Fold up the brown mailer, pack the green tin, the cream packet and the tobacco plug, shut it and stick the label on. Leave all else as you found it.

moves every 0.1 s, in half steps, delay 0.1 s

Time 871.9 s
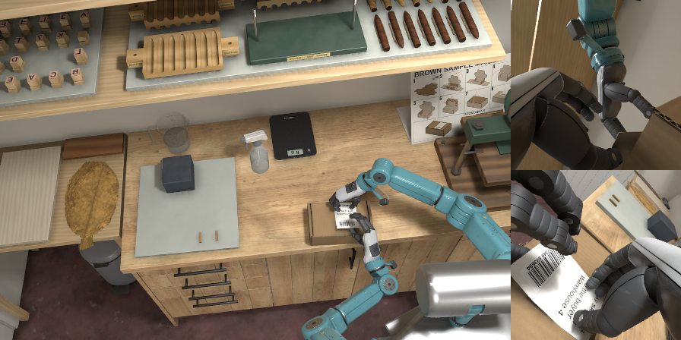C558 R550896459499600499400499496030t516524624i521569625m504568625e636855429 L555888439447528580491592462051t515486624i522420625m504421625e521887346

L499500504476502499500
Rm500504502 L499500504474502499500
L499500506473500500500
L499500506473500500500
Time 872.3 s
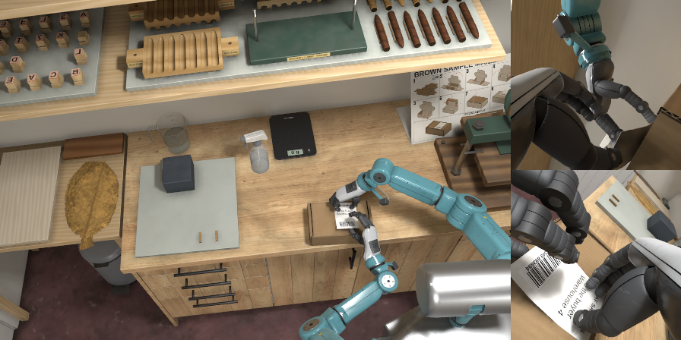C558 R550896459499600499400499496030t516524625i521569625m504568625e636855429 L555889439447541574492584447051t515486624i522420625m504421625e519887346

L501500506472500498500e496492511
L499502506472500498500
Rt498502500m500505502 L499502504471500500500
L499502504473500500500
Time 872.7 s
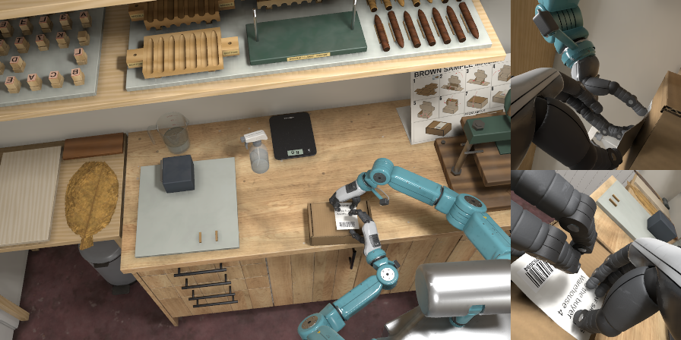C558 R550896459499600499400499496030t516524625i521569625m504569625e636855429 L555889439448556564492572431051t515486624i522420625m504421625e519885348

Rt498503500 L501504504474500499500
L499504504478500499500
hold
Rt498502499
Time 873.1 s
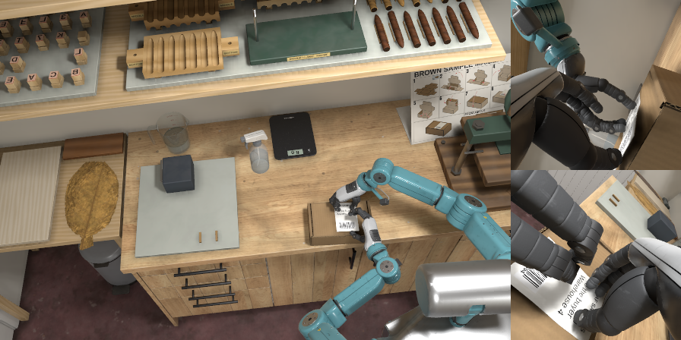C558 R550896459499600499400499496030t515525625i521569625m504569625e636855429 L555890439448564556492561421051t515486624i522420625m504421625e519884350

Rm499505501 L500500502
hold
hold
Rm500505502
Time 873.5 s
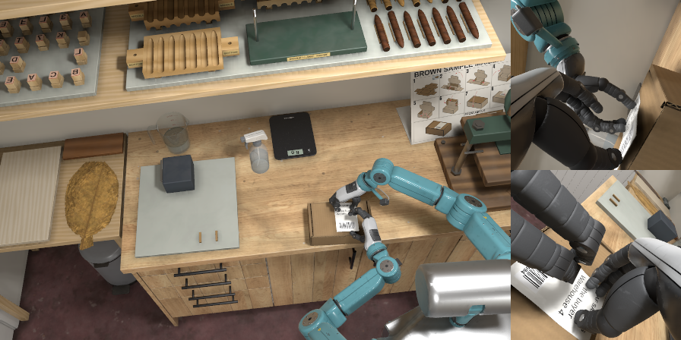C558 R551896458499600499400499496030t515525624i521569625m504570625e636856429 L555890439448564556492561421051t515486624i522420625m504421625e520884350

L497502503
hold
L495502503
L497502503
hold
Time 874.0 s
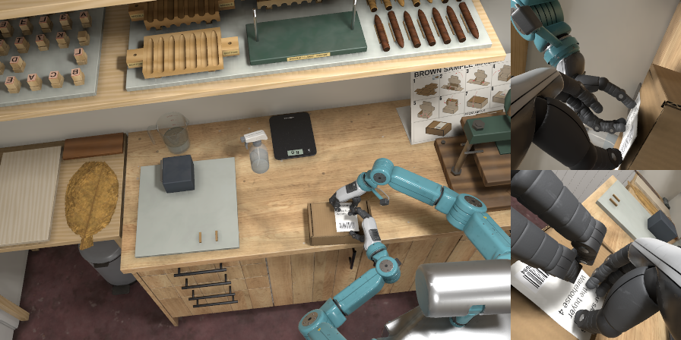C558 R550896459499600499400499496030t515525624i521569625m504570625e636856429 L555890439448564556492561421051t515486624i522420625m504421625e519884350

Rt499501500
Rm501504503
L498500498
L500500492
R502518500 L498502489
Rt499502500m500506502 L498502489
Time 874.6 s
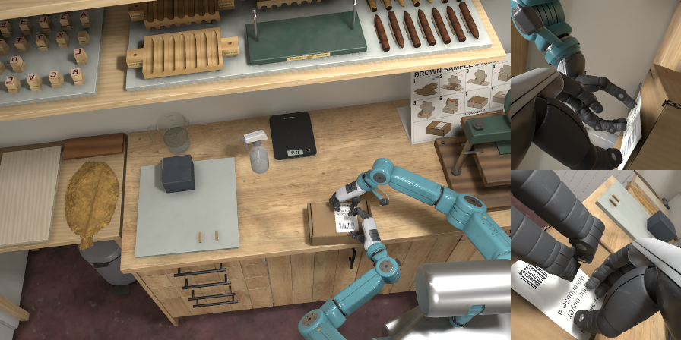C558 R550896459499600499400499496030t515524624i521569625m504568625e636856429 L555890438448564556492561421051t515486624i522420625m504421625e519885349

L498500489
L500500490
L500500490
L500500492
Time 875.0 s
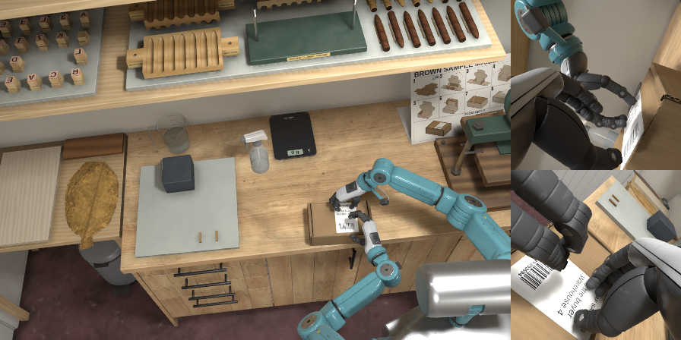C558 R550896459499600499400499496029t515525624i521569625m504569625e637856429 L555890435448564556492561421051t515486624i522420625m504421625e518885348

Rt498501501 L500498492
L498500489
Rm499506502 L498500489
Rt499500500 L498500491
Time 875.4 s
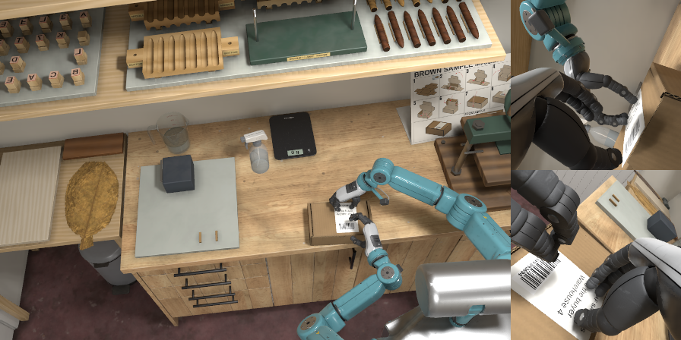C558 R550896459499600499400499496029t515525625i521569625m504570626e636855429 L555889433448564556492561421051t515486624i522420625m504421625e518886347

L499502496
Rt499499500
Rt499499500m500505502
hold
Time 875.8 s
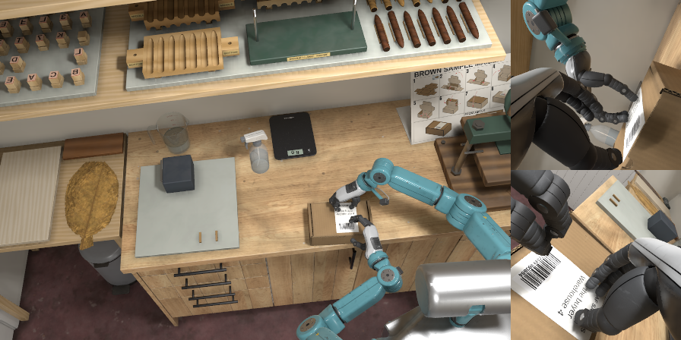C558 R550896459499600499400499496030t515525625i521569625m504570625e636855429 L555889432448564556492561421051t515486624i522420625m504421625e518886346

hold
R502514502t500499499m500505502 L491494496503500497500
R502508500 L480486488505502495500
R502494500 L459476479508504491500
R501482496 L440468475513504486500
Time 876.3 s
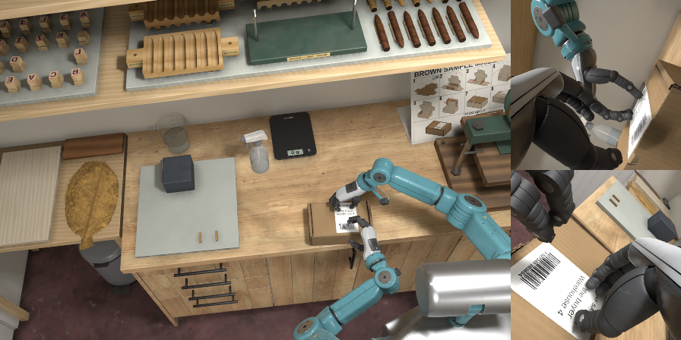C558 R551896459500600498400500496031t515524624i521569625m504572626e637855429 L551886430451564559493564424051t515486624i522420625m504421625e513886343

R500480482m500502501 L424468484515506485500
R501488467t500500501m500497499 L415472496517506485500e419468448
R502500462m500495498 L411476506518508483500
R502508464 L410476511518508483500
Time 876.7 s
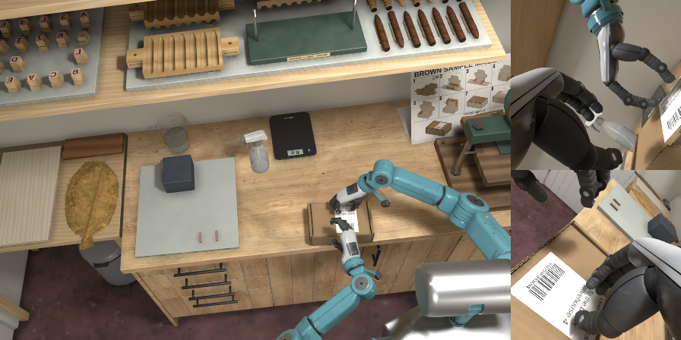C558 R551893453500600498400500496032t515524625i521569625m504571626e639856429 L534880428461562568497573432051t515486624i522420625m504421625e496880332

R501518476 L410478511516506483500
R500522490 L410478511515506485500
R500522498 L410480511517506485500
R500518500 L412480510518508483500
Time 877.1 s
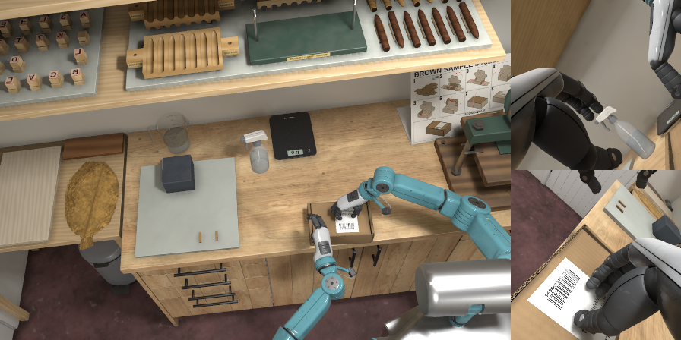C558 R551897450500600498400499496030t515524625i521569625m504569625e641858428 L516875431472557577503581441051t515486624i522420625m504421625e485872321

R500518500 L414482508515508485500
L420484510515506487500
R502520502t501501499 L441488510510504490500
L461494508506502493500
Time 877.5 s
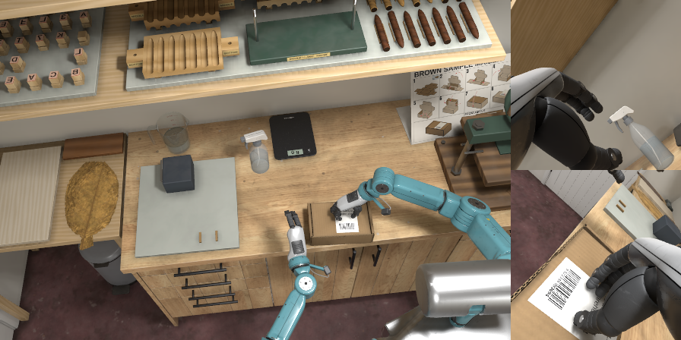C558 R551897450500600498400500496031t515523625i521569625m504568625e640858428 L500871433481551584509586449051t515486624i522420625m504421625e481867314

Rt501502500m500501501 L481496504
Rt501503500m500502501 L493500503502500498500
Ri500498500m500500501
Rt501507499i500495499m500499500
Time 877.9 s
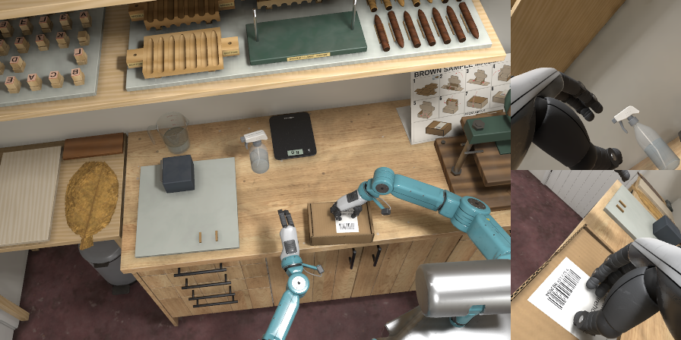C558 R551897450500600499400499496031t515523624i521569625m504569625e640858428 L498871433482550585510587451051t515486624i522420625m504421625e481867314

hold
Rt501506499i500498499 L500502502
Rt500505499i500501500
Rt500504499
Rt500504500
R502516500
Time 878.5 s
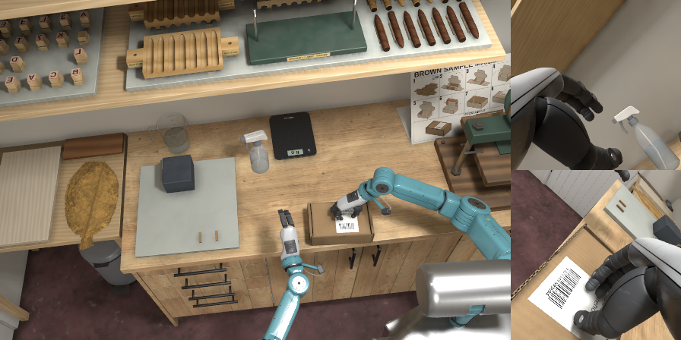C558 R551897450500600499400500496028t515524624i521566625m504568624e640858428 L498871433482550585510587451051t515486624i522420625m504421625e481867314

R502512500
R500502500
R500490500i500501500
R501480494t500502500m500501501
R502478482t500498501i500503501
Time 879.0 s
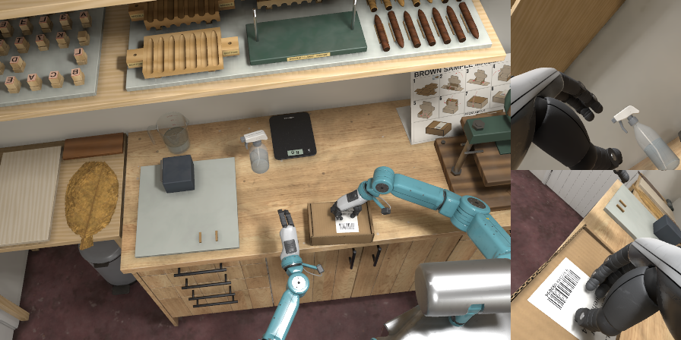C558 R551895450500600498400500496025t515527624i521567625m504568625e641858429 L498871434482550585510587451051t515486624i522420625m504421625e481868314

R500486469t500497500
R500496469t500498500m500501500e512500502
hold
hold
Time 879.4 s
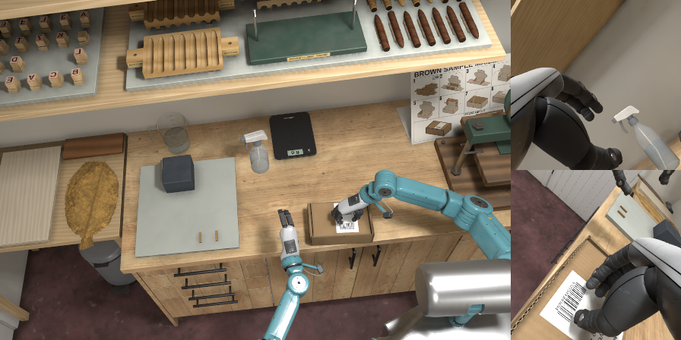C558 R551893444500600498400500496030t515525624i521569626m504569625e643858429 L498871434482550585510587451051t515486624i522420625m504421625e481868314

hold
R500500492 L500498500
R499502484
R500512482
R501518484
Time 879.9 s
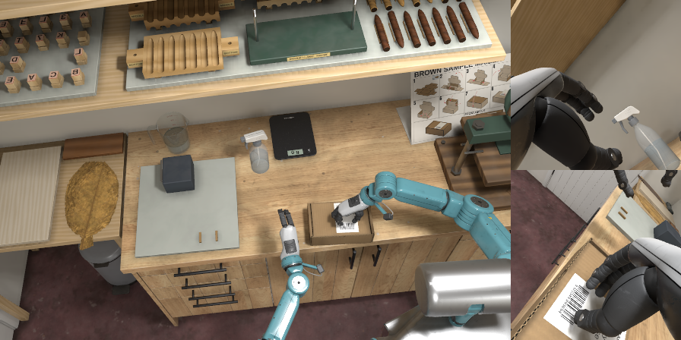C558 R551893442500600498400500496030t515525624i521569626m504569625e643859429 L498870434482550585510587451051t515486624i522420625m504421625e481867314

R502520490 L500500500
R501520496
R498518500
R500516500
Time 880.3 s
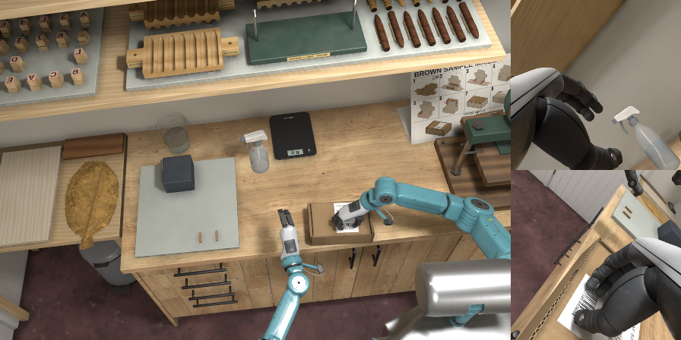C558 R551897441499600498400499496030t515524624i521569626m504569625e644860428 L498870434482550585510587451051t515486624i522420625m504421625e481867314

R500518500
R500520500
Rm500502501
hold
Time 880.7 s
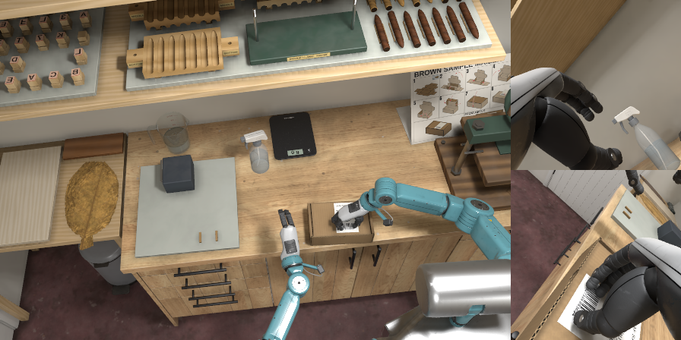C558 R551897440500600499400500496030t515524624i521569625m504568625e643860428 L498870433482550585510587451051t515486624i522420625m504421625e481867314

hold
Rm500503501
Rt500502500
hold
Ri500501500m500504502
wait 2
R502514500
R502508500m500505502
R502496500t500502501
R502478500498502500500
R504454501498510502500
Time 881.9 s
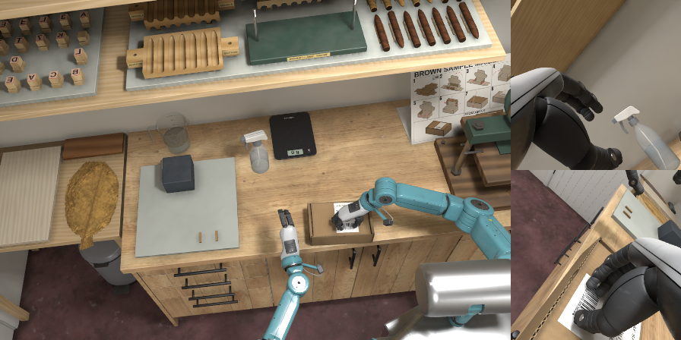C558 R551896441500600498400500496030t515525625i521570626m504571626e644860428 L498871434482550585510587451051t515486624i522420625m504421625e480867314

R508438500498518502500t500498499i500501500m500500499
R518432502497526503500t500492499i500507500m500504499
R530434502497532505500t500486500i500512500m500510499
R553454501495536505500t500486500i500513500m500511500
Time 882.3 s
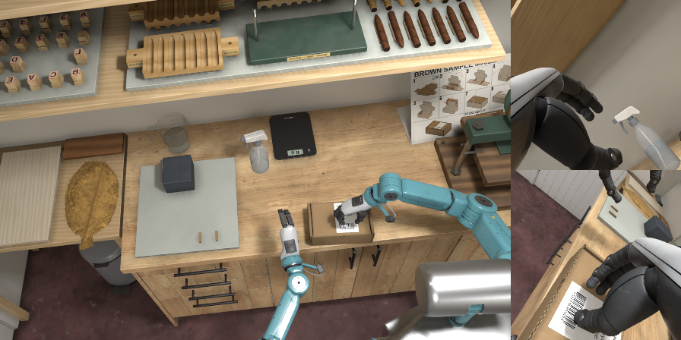C558 R554883441497600497401498511038t515521624i521574626m504575626e648856430 L498870434482550585510587451051t515486624i522420625m504421625e481867314

R574472499495536505500
R588486500495536505500m500503500
R592488501495536505500
R592490501493536505500
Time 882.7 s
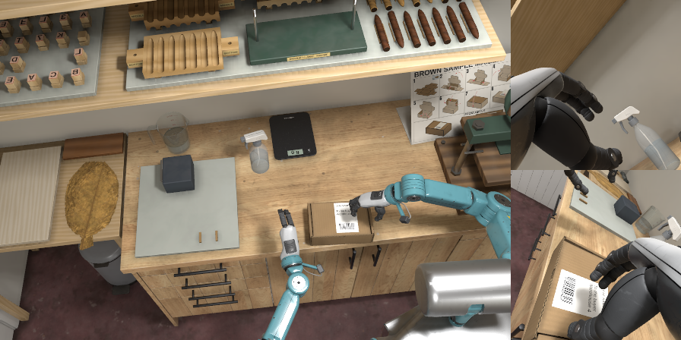C558 R572877441491599495409494540060t515510624i521584626m504584626e666857428 L498870434482550585510587451051t515486624i522420625m504421625e481867314

R590490501493536505500
R590490499495536505500
R592490499495536505500e595474467
R592490499493536505500
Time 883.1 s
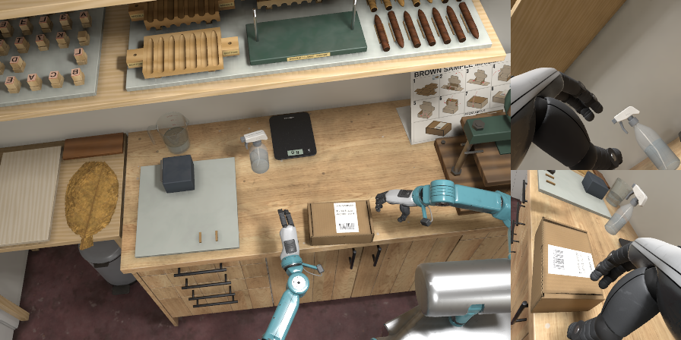C558 R591875440485599494423492564060t515509624i521584626m504584626e686854422 L498870434482550585510587451051t515486624i522420625m504421625e481867314

R592490501493534505500
R586492500495534505500
R580492501495532503500
R559494500496524501500
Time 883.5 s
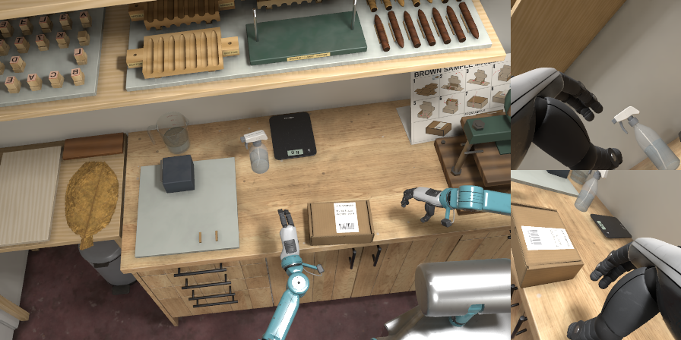C558 R607873440480598494439492579060t515509624i521584626m504584626e704844412 L498870434482550585510587451051t515486624i522420625m504421625e481867314

R537496500498514502500
R518498500
R506500501500502500500
hold
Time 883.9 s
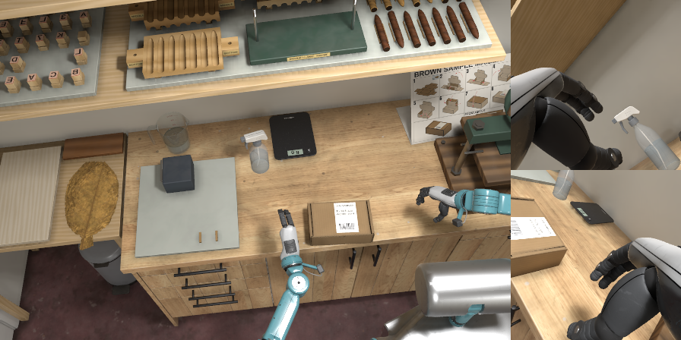C558 R614872440479598495447493585060t515509624i521584626m504584626e709839408 L498870434482550585510587451051t515486624i522420625m504421625e481867314

hold
R500500500
L500498500
L501492506504502501500
L501478516508506502500
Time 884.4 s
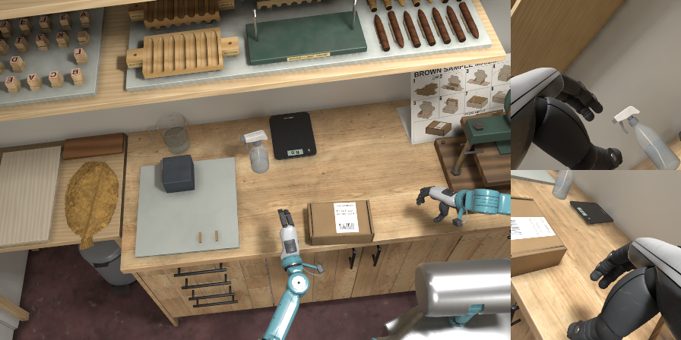C558 R614872440479598495447493585060t515509624i521584626m504584626e709839409 L498870434482550585510587451051t515486624i522420625m504421625e481867314

L502464529511512504500
L504452540515518507500e500494531
L508446547517522508500e500492539
L509440553514526509500e503490546
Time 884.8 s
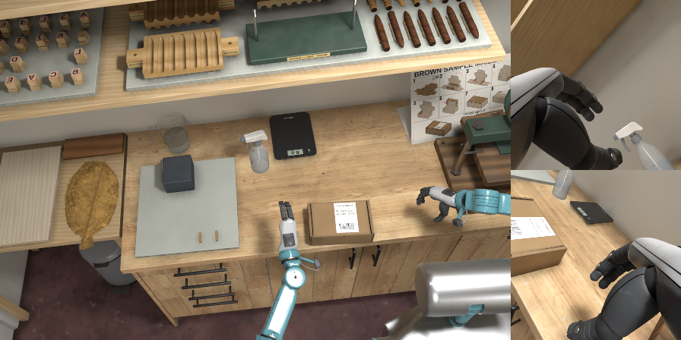C558 R614872440479598495447493585060t515509624i521584626m504584626e709839409 L499862441489541591502591459051t515486624i522420625m504421625e481867320

L508442557507528514500e505488552
L506448560501528516500e506482559
L499460561491526514500e505478562
L487472563479520514500e508470567
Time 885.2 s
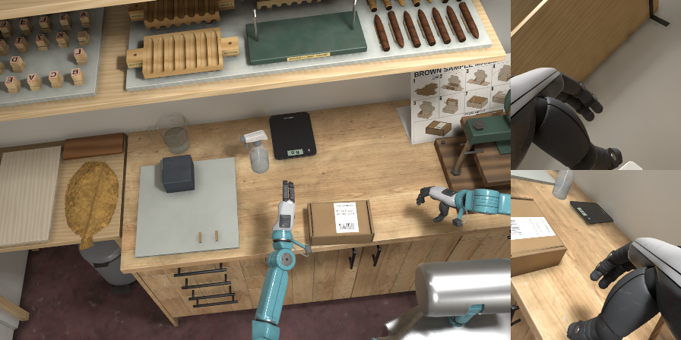C558 R614872440479598495447493585060t515509624i521584626m504584626e709839409 L501850453504537593485592464051t515486624i522420625m504421625e482863332

L473484562467514511500e510462568
L455494558457504509500e512456570
L439504548448492503500e512450568
L424508539443478498500e515444565
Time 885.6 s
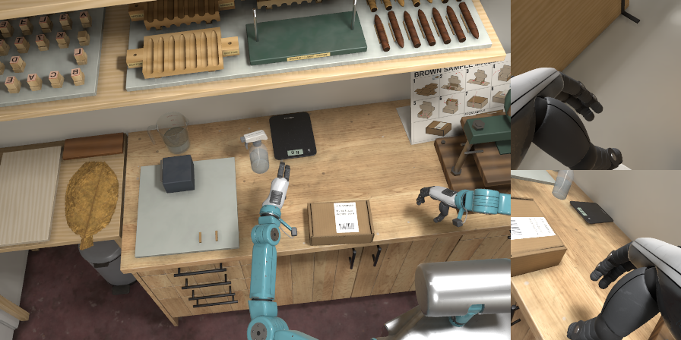C558 R614872440479598495447493585060t515509624i521584626m504584626e709839409 L495848465507560580475578443051t515486624i522420625m504421625e485854347

L415508523440466493500e520442561
L413508504441458488500e519440555
L415504488444450484500e520438551
L421500475446446482500e525438546
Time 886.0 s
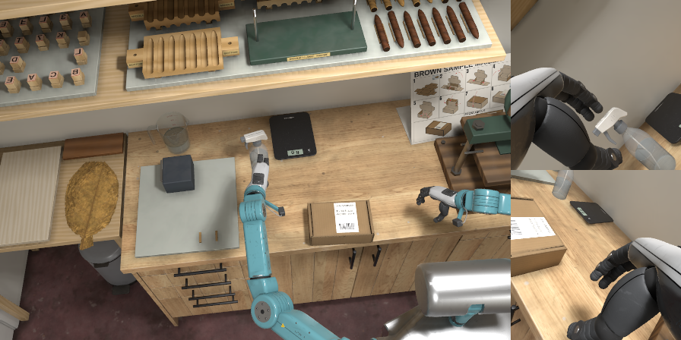C558 R614872440479598495447493585060t515509624i521584626m504584626e709839409 L477851468497588548498548412051t515486624i522420625m504421625e489842358

L434494464452444484500e524442540
L448492458460444485500e522448531
L460490457466448489500e521454525
L470488459471454490500e520458521
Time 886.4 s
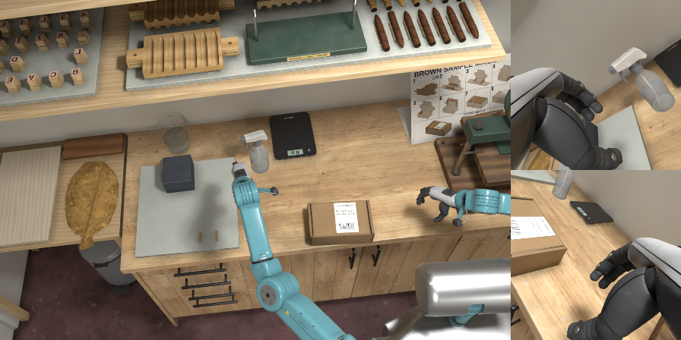C558 R614872440479598495447493585060t515509624i521584626m504584626e709839409 L463851459497599516539516409051t515486624i522420625m504421625e494831365

L479490463479462493500e515472517
L487492473485474495500
L493496484490484498500
L497498493
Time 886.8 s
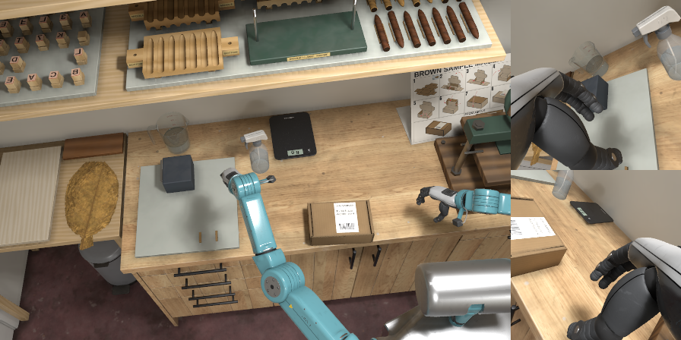C558 R614872440479598495447493585060t515509624i521584626m504584626e709839409 L460849452500600501561501420051t515486624i522420625m504421625e496826368

hold
hold
hold
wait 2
L502498498
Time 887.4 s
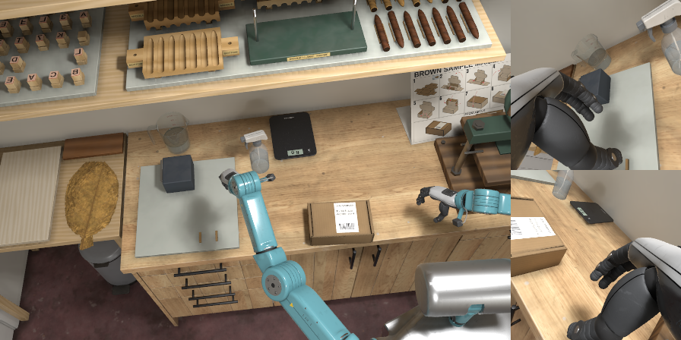C558 R614872440479598495447493585060t515509624i521584626m504584626e709839409 L460849451500600500562500421051t515486624i522420625m504421625e496826368

hold
hold
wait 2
B505505493
B515513479
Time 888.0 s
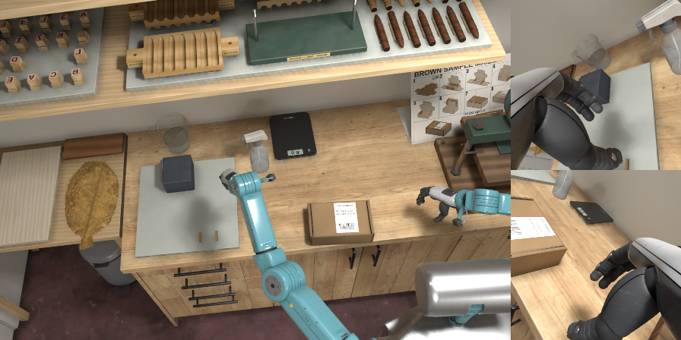C558 R615872440478598495448493585060t515509624i521584626m504584626e709839408 L460848452500600500561500421051t515486624i522420625m504421625e495826369

B526522463
B535529450
B542534441
B545536437
